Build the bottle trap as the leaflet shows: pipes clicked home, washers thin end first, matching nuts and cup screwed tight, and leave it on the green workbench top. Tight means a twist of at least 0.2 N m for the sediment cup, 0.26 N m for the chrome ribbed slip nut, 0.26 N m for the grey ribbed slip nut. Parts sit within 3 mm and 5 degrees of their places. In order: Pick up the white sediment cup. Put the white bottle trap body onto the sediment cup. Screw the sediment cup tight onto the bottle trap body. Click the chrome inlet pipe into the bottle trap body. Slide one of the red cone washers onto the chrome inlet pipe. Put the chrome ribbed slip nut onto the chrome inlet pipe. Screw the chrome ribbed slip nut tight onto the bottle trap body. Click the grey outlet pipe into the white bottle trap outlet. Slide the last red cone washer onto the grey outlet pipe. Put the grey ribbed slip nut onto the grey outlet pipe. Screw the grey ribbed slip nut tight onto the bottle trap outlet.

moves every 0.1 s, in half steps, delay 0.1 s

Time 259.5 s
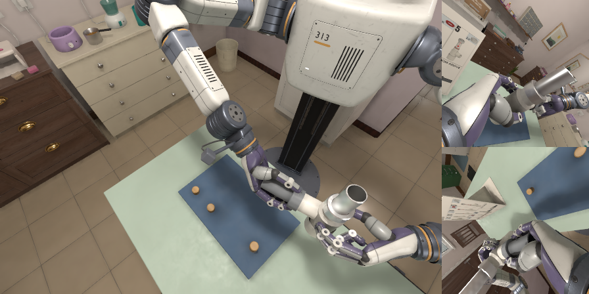C556 R532611290582497443489597478041t515518624i524574625m508575625r490543556l478542551e461549386 L549610278430518569568488572044t510484624i524426625m507424626r490458556l478459551e669624301

hold
Rt503521495i498489498m499489497
Rt499500500i500499500m500499500
Rt500498500i500502500m500502500
Rt500497500i500504500m501504500
Rt501491500i500511500m500510500r500499502l500499501
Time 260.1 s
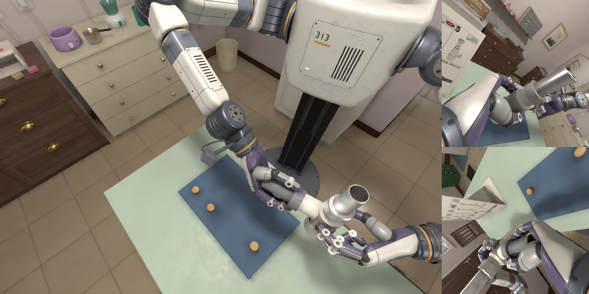C556 R532611290582497443489597478046t514515624i524576626m508577626r490543556l478542551e461549386 L549610278430518569568488572044t508484624i524426625m507424626r490458556l478459551e669624301

Rt501489499i500512499m499512499r500497503l501497503
Rt501493500i499507500m499506500r500499505l500498505 Lt509460487m499520493
Rt500499500m499501500r500499503
R500500500489500508500r500500502l500500502
R500500500470502523500t500502500i500499500r500501504l501500502
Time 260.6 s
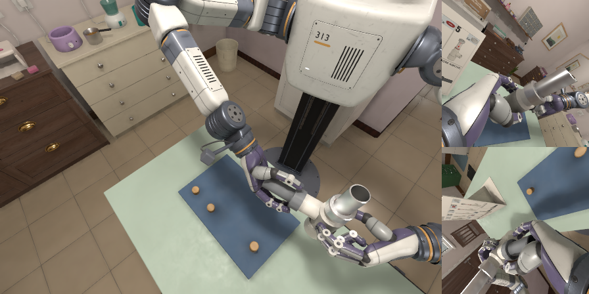C556 R532611290582497443487596476064t515507624i523586626m507586625r490541561l478539556e460549387 L549610277430518569568488572044t508484624i524426625m507424626r490458556l478459551e669624301

R500502500447502540500r500500504e507490492
R500502502424502555500
R502500502409502564500l500500502 Lt509460487
R502500502404504567500r500499501e503544465
R502500500404504567500r500499501l500500502e477608486
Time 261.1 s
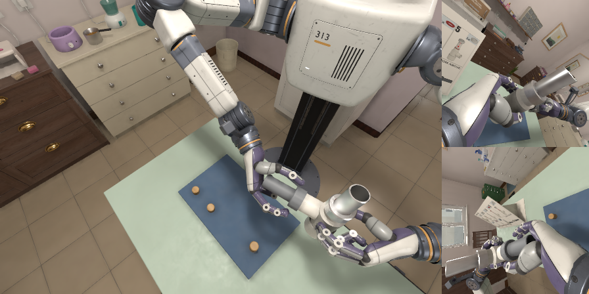C556 R532611290583498444454557431062t515508624i524585625m507585625r490541565l479539558e463548383 L549610278430518569568488572044t509484624i524426625m507424626r490458556l478459551e669624301

R498502500404504567500e462656512
R494500501402504568500r500500501e467674529 Le500500500
R494500501402504568500e485648524
R496502501402506568500
R500502498402504568500e521558471
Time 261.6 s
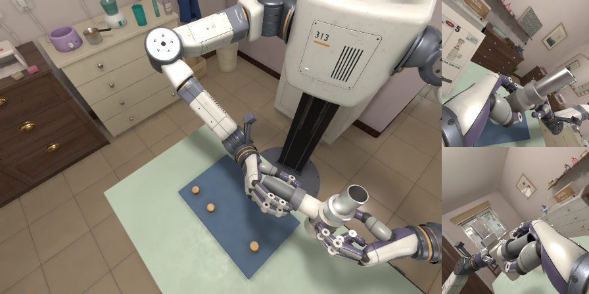C556 R532611291582499443450450429062t515508624i524585625m507585625r490540566l479539559e457584384 L549610278430518569568488572044t510484624i524426625m507424626r490458556l478459551e669624301

R502502498402502568500
R500502498402502568500e531522453
R500502500404502567500
R500500502404502567500e529498455
R500502502406502567500
